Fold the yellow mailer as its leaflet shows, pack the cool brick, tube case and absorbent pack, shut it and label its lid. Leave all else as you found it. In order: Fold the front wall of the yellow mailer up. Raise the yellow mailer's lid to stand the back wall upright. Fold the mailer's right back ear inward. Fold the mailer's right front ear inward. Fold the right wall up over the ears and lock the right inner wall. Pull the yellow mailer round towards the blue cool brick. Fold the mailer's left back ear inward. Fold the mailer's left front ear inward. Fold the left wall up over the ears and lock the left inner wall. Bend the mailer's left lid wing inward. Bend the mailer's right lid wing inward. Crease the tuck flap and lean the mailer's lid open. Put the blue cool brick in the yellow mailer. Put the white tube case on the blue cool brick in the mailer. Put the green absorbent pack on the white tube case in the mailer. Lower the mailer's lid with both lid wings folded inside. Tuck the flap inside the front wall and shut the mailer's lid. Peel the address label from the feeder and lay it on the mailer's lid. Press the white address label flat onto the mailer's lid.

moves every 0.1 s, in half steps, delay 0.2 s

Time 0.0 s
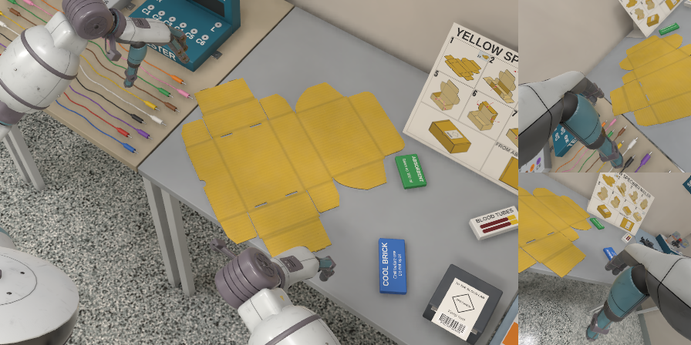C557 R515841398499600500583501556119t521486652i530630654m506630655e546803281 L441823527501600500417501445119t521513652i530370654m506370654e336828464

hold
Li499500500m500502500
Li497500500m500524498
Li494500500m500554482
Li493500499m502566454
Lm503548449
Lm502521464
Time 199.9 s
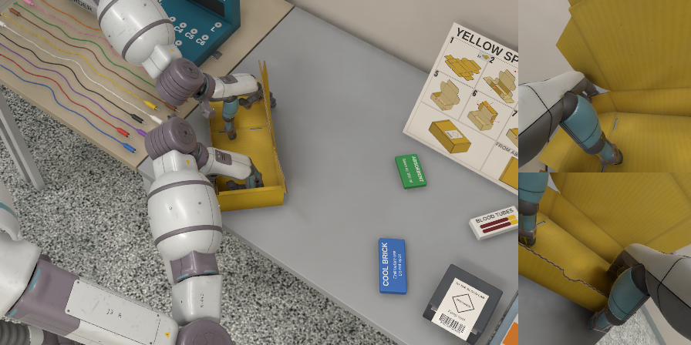C557 R484867469506599487600495508066t521499653i521616654m508555593e470833360 L497863522529596495423520439077t522510651i522381655m508446593e383781587

Li500502501
Li500503501
Li500503501m500499500
Li500502500
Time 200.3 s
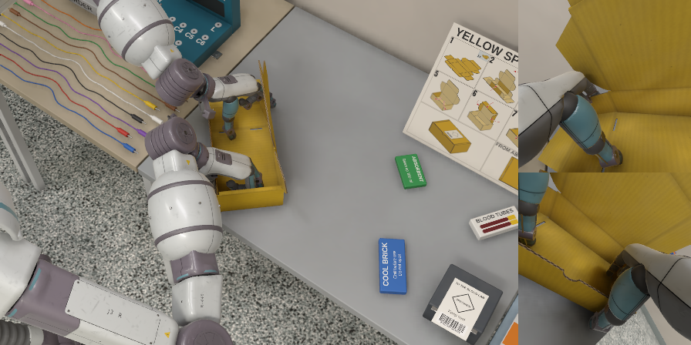C557 R485867469506599487600495509065t521500653i521616654m508554593e470833360 L497863521529596495423520439077t522511651i522380655m509446592e384781587

Lm500499501
hold
Li500502501
Li500501500
Li500502500
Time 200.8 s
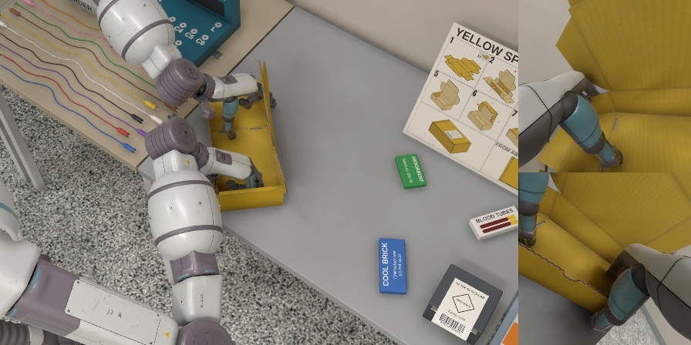C557 R485867469506599487600495509065t521500653i521616654m508554593e470833360 L497863521529596495423520439077t522510651i522380655m509446593e383781587

Lm499499501
Rm501500501 Li500503501
Li500504502
hold
Li499504500m500500501
R505506497505506503500
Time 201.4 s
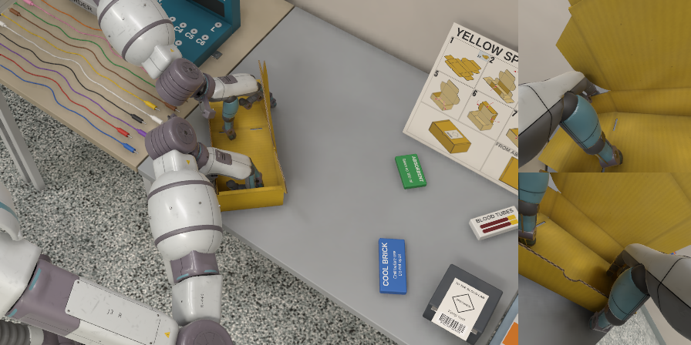C557 R485867469506599487600495509065t521500653i521616654m509554593e470833360 L497863522529596495424520439079t522511651i523378655m508446593e383781587

R504500501 Li499505501
R504488501507504504500t500499500m500501500 Li499504500m500498502
R504474501507500504500 Li499502500
R504462499511500505500e505486485 Li499501500m500497502
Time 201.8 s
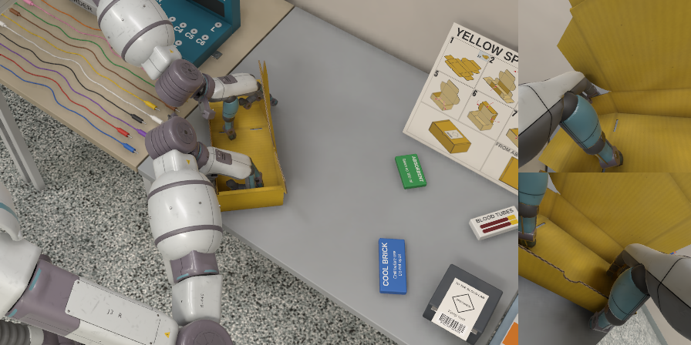C557 R484866469505599488600496508065t521500653i521616654m509554593e470833360 L497863522530595496424521439080t522512651i522377655m508447592e383781587

R502460498515500505500 Li499500500m500497503
R506472491521498505500t500501500 Li499500500
R505484485526496504500 Li499499500
R507494479526498504500m500499500
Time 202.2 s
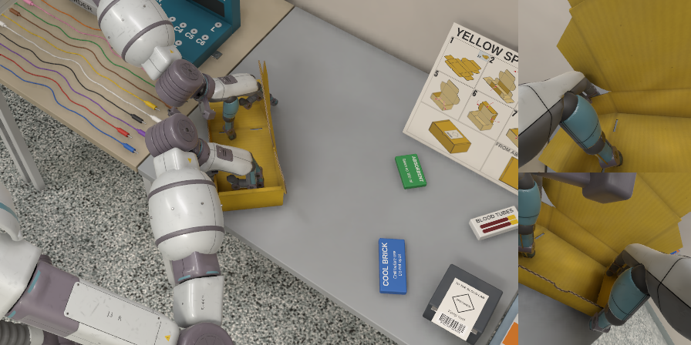C557 R484859469503600495600498508066t521499653i521616654m509555593e471831358 L497863521530595496424521439080t521512651i521375654m509446592e384781587

R507498479526498504500 Li500500499
R505502485518498502500i499501500
hold
Lt496497501i500500499m500499500
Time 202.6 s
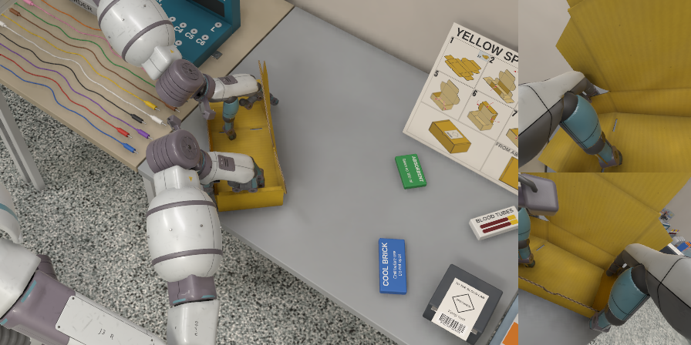C557 R485857466500599514599499511065t521500653i522616655m509554593e465831342 L497863521529596496423521439082t521511651i521372653m509445594e384781587

Lt497497501
Lm499500500
Li500498499
R504504501i498501500
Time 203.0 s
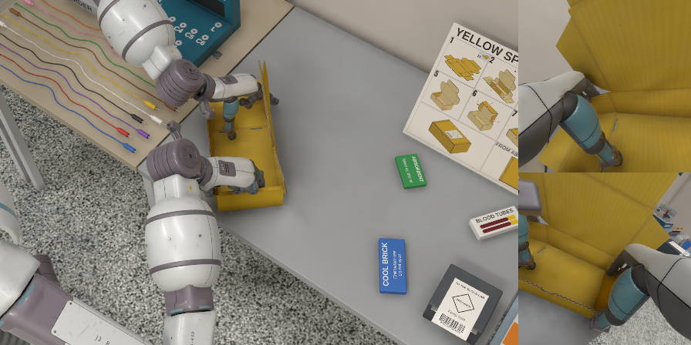C557 R485857466500599516599498511065t521500653i522616655m509554593e465831342 L497863522529595496424521439082t522512651i522373654m508445593e384781587

Li499497499
Lt496495501i501492497
Li501493498
Li502493498
Ri499501499 Li502494498
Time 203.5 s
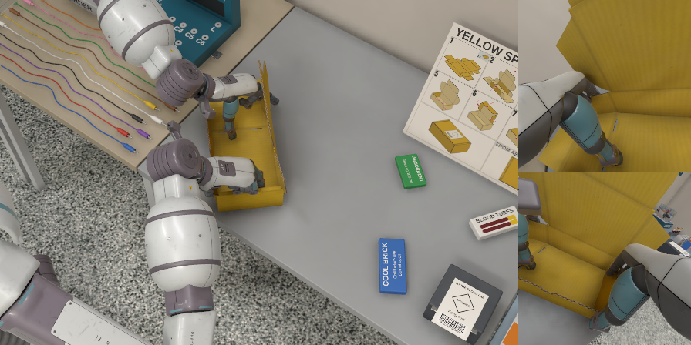C557 R485857466500599516599498511065t521500653i521616655m509554593e465831342 L497863521529596495423520439083t522510651i523369653m508445593e383780587

Li501492497
hold
Li498493496
Li497494497
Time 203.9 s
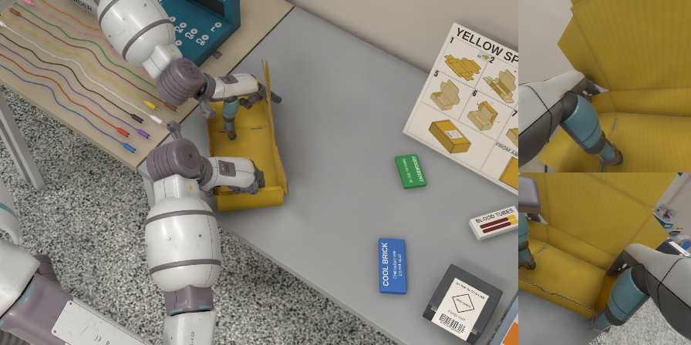C557 R485857466500599516599498511065t521500653i521616655m509554593e465831342 L497863521528596495423519439086t522510651i524362650m508445593e383780587

hold
Ri499502500 Li500497499
Li501501500
Li501502501
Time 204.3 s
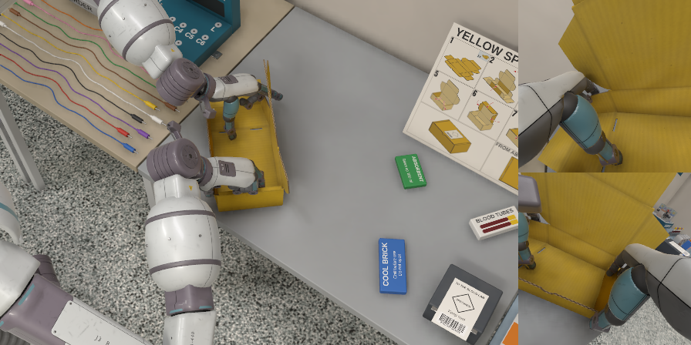C557 R485857466500599516599498511065t521500653i521616654m509554593e465831342 L497863521528596495423520439089t522510651i522356646m508445593e383780587

hold
hold
R506504499
R509506498502500500500
R509512496502500498500
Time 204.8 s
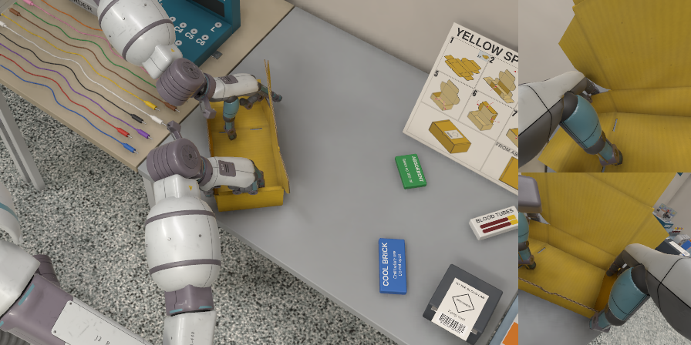C557 R485857466500599516599498511065t521500653i521616655m509554593e465831342 L497863521528596495423520439087t522510651i523361649m508445593e383780587

R507518495501500494500
R505520497495502495500i499502499
R505520497488504497500
R506518499484504498500e513498525
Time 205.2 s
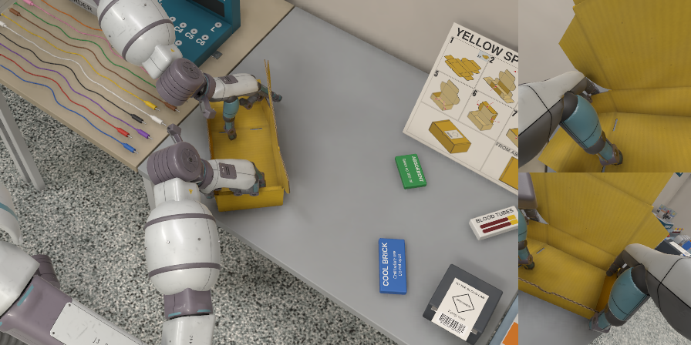C557 R486858465502598517599495512067t521498653i522617655m509554593e464832340 L497863521529596495423520439087t522510652i523361649m508445593e383780587

R507518497484506500500i498501499e516496528
R505516497484506500500t500502500i497501499
R505516497482506500500t500503501
R504516499485504501500i496501500m499500501
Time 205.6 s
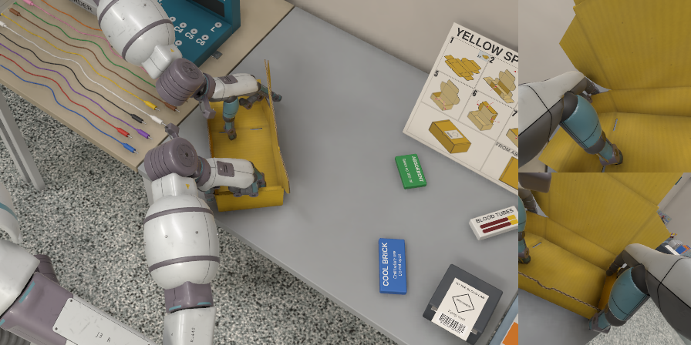C557 R486859465505600507599494511067t521498653i523616654m509554592e467831345 L497863521529596495423520439086t522510652i523361649m508445593e383781587

R504518499i495501500
R505522497
R505528497497506503500i494501499m500500502
R505536497
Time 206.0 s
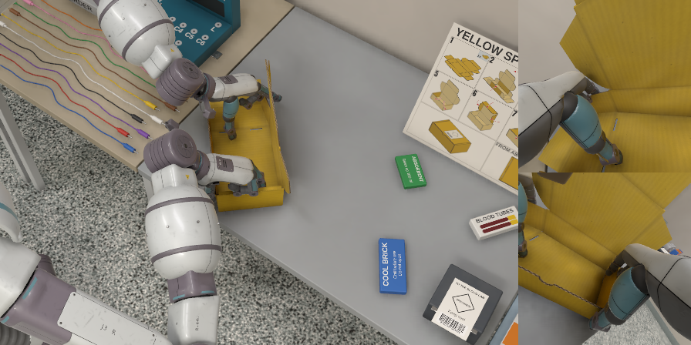C557 R486859465506600500599494511065t521500654i524616655m508554592e468831348 L497863521529596495423520439086t522510652i523361649m508445593e383780587

R505540497i493501499 Lt496497500
R505546497m500500504
R505552497498506508500t500501500i492501499
R503556497498506510500
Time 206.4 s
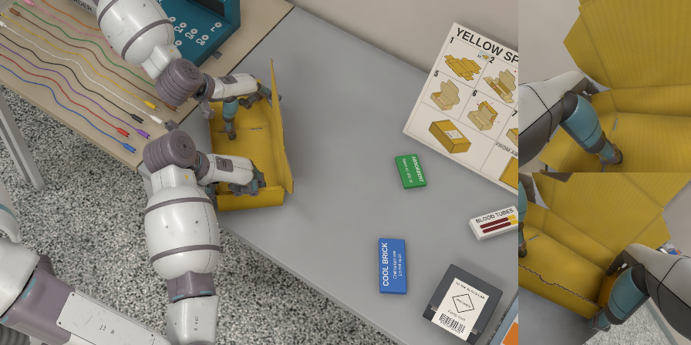C557 R486860465508600500599492511065t521500654i524616655m508555590e468831348 L497863521529596495423520439086t522509652i523361649m508445593e384781587

R503558497i492502498 Li500496498
R503560495m500500505 Li500494497
Ri491502498m500499506 Li500495498
Rt501502499 Li500498499
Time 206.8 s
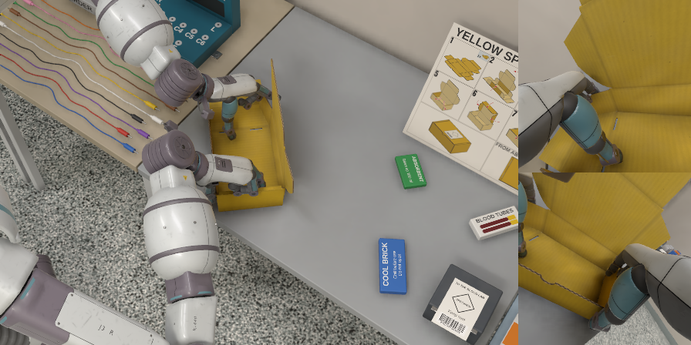C557 R486860465509600501599491511065t521500654i523615655m508555590e468831349 L496863521529595495424520439086t523509651i523360649m508445593e384781587

Li500501501
Ri490503498m500499507
Rt500501500
Rm500499508
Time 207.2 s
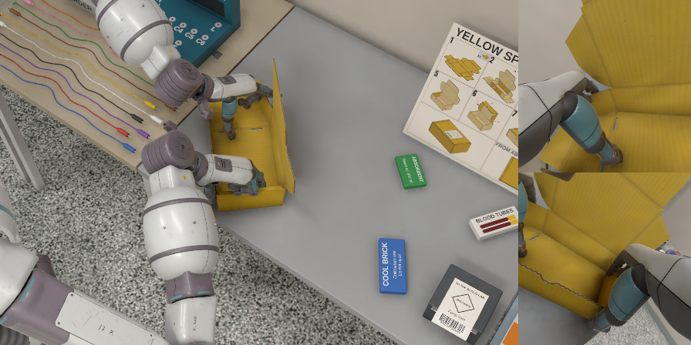C557 R486860465509600500599491512065t522500653i523615655m509555590e468831349 L496863521529596495424520439087t523509651i523357647m508445593e384781587

Rt500501501 Li500498499
Ri490503497m500499509 Li500497499
R503560495497506514500i489503497
R503558495493504515500m500499510 Li500499500
R503558495490502516500
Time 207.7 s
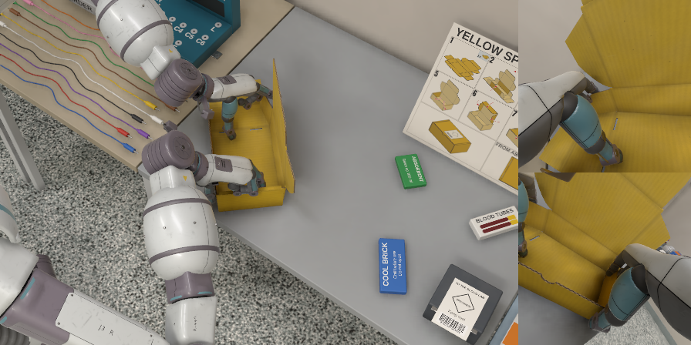C557 R486860465509600501599491512065t521500653i522615655m509554590e468831348 L496863521529595495424520439087t523509651i523358648m508445593e384781587

Ri489503498 Li500501501
hold
R510508502500500502500t499500500m499501509 L510508502500500502500
Rt500499500
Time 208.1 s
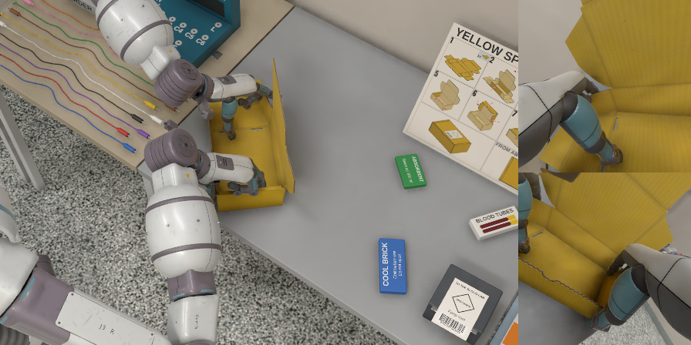C557 R486860465507600498599494515064t522501653i521616654m510553591e469830349 L496863521529595495423521439087t523509651i523358648m508445593e384781587

Ri491502498m498501508
Ri493500499 Li502500500
Ri494499499
Ri495499499m500502504
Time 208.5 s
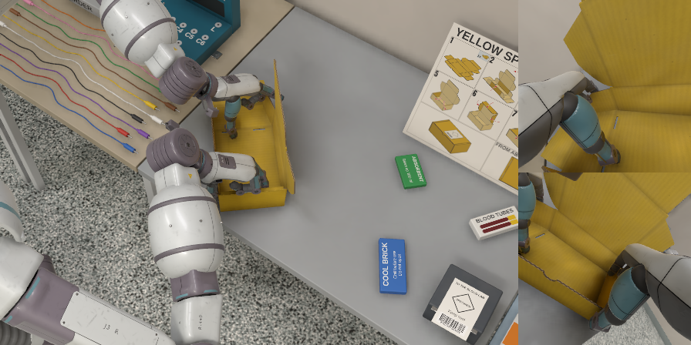C557 R487859465507600498598494517066t521499653i518619654m508552595e469830349 L498863521527596494423518439086t519508651i523358647m508445593e384781587

Ri496498499 L502508502i500501501
R497530497497504505500i496497499m500503503 L501516504505500497500i500502501
R492554492493506513500i497497500 L501528506510500492500i500501500
R490562490488504518500i497496500m500502504 L499532506510502492500i500499499
